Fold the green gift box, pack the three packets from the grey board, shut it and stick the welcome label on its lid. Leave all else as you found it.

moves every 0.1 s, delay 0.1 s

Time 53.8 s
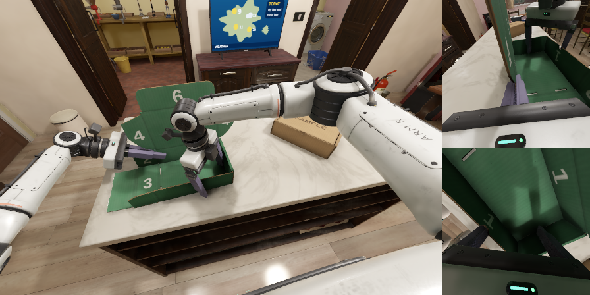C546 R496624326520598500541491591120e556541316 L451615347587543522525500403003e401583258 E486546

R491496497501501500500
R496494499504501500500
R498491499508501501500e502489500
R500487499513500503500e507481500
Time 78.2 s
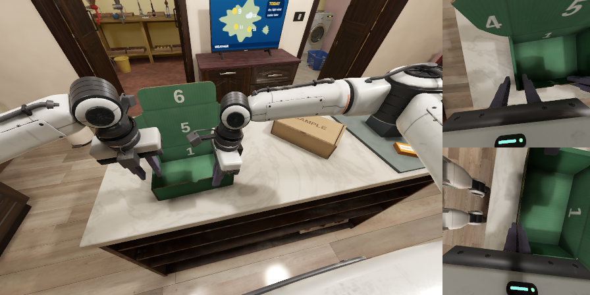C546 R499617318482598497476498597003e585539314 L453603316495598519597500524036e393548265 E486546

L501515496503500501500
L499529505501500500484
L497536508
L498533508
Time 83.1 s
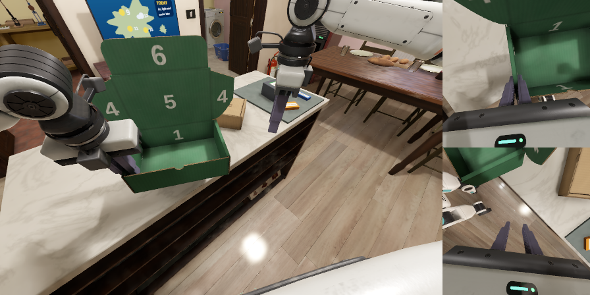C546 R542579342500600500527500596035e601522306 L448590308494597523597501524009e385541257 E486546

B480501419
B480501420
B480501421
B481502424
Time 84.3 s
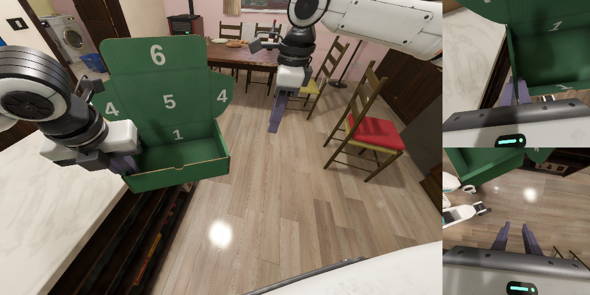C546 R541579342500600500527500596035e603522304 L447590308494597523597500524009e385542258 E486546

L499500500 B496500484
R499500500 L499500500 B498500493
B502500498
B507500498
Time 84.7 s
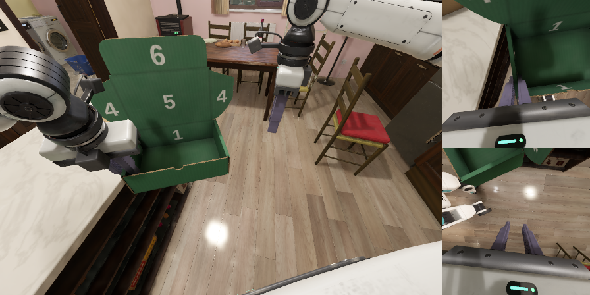C546 R541578342500600500528500596035e604522302 L447590308494597523597500524009e386542259 E486546

B513500495
B520500493
B526500491
B531500488
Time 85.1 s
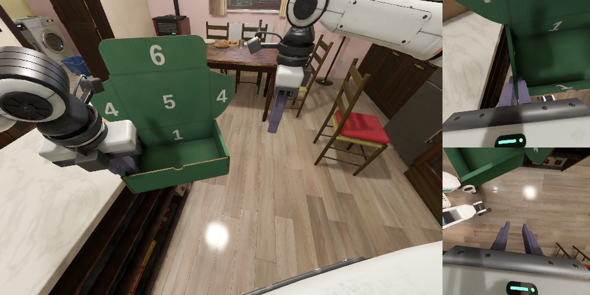C546 R541578342500600500527500596035e604522301 L447590308494597524597500524009e386542257 E486546

B536500486
B542499485
B547499483
B551499481
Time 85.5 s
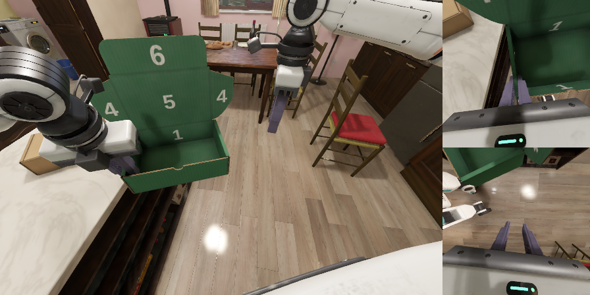C546 R541578342500600500527500596035e604522301 L447590308494597524597500524009e386542256 E486546

B555499480
B559499479
B563499477
B566498476
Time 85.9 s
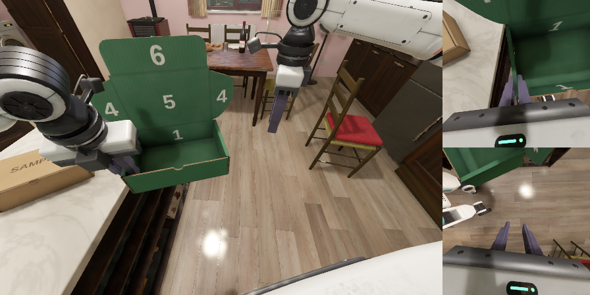C546 R541578342500600500528500596035e604522300 L447590308494597523597500524009e387542254 E486546

B568498475
B570498474
B571499474
B572499474
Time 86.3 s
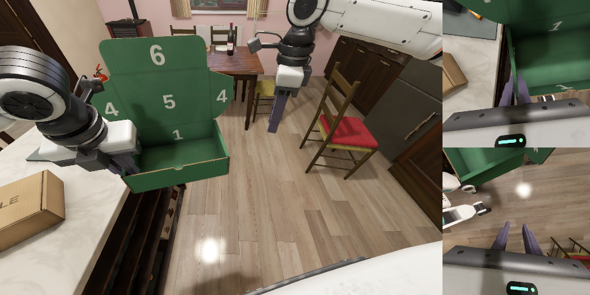C546 R541578342500600500528500596035e604522299 L447590308494597523597500524009e387542254 E486546

B573498473
B573498473
L501499501 B573498474
B572498474
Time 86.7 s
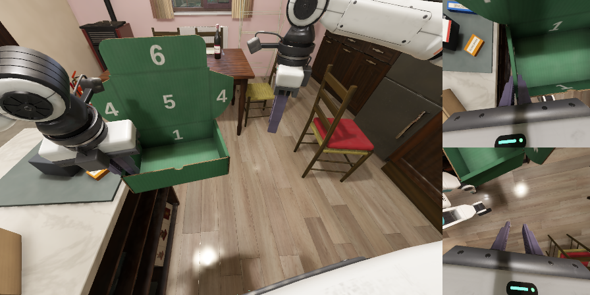C546 R541579342500600500528500596035e604522299 L447590308494597523597500524009e387542253 E486546

B570498474
B568499475
B565499476
B562499477
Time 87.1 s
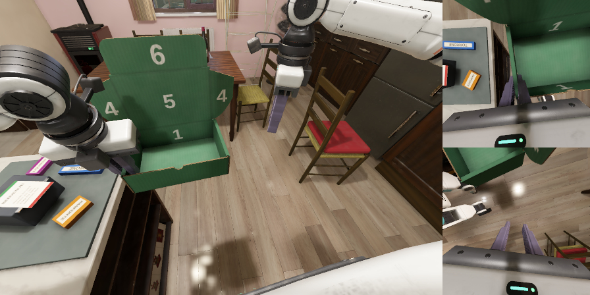C546 R541578342500600500528500596035e604522299 L447590308494597523597500524009e387542254 E486546

B559498479
B555499480
B551499481
B546499483
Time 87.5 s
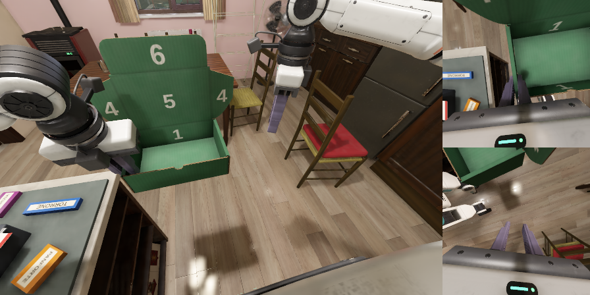C546 R541579342500600500528500596035e604522300 L447590308494597523597500524009e387542255 E486546

L500500499 B542499485
B536500487
B531500489
B525500491
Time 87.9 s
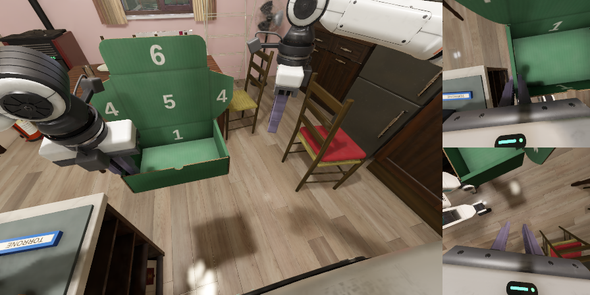C546 R541579342500600500528500596035e604522301 L447590308494597523597500524009e386542256 E486546

B519500493
B513500495
B507500497
B502500500
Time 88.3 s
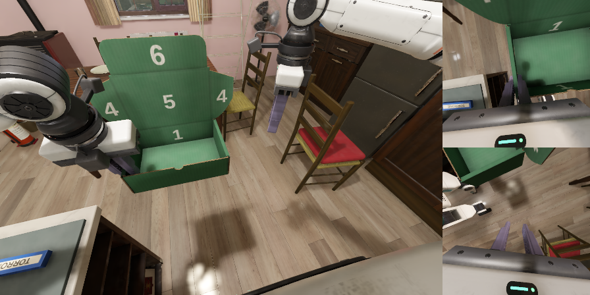C546 R541579342500600500528500596035e604522302 L447590308494597523597500524009e386542258 E486546

B500500505
B500500511
B500500517
R499500501 B500500523
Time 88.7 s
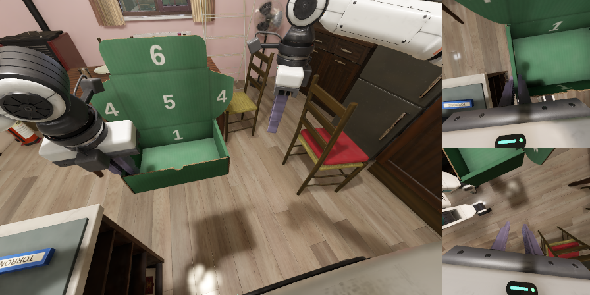C546 R541578342500600500527500596035e605522302 L447590308494597523597500524009e386542259 E486546

L499499499 B500500529
R499500500 B500500535
B500500540
B500500545
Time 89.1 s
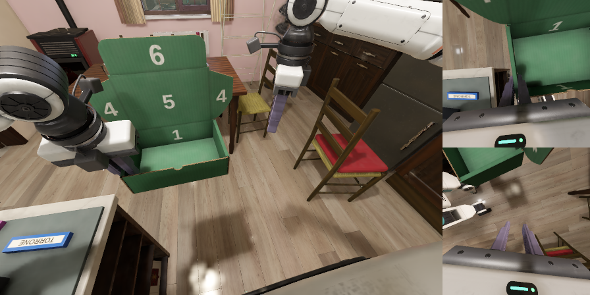C546 R541578342500600500527500596035e605522301 L447590308494597523597500524009e387542260 E486546

B499500550
B499500555
B499500560
R499500500 B499500564
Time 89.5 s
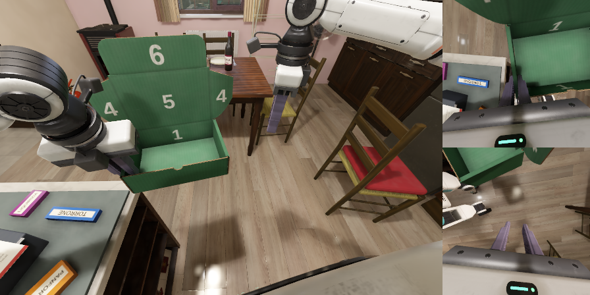C546 R541578342500600500528500596035e606522300 L447590308494597524597500524009e387542261 E486546

R499500500500499500500 B499500568
B499500571
L499500500500499500500 B499500574
B499500577
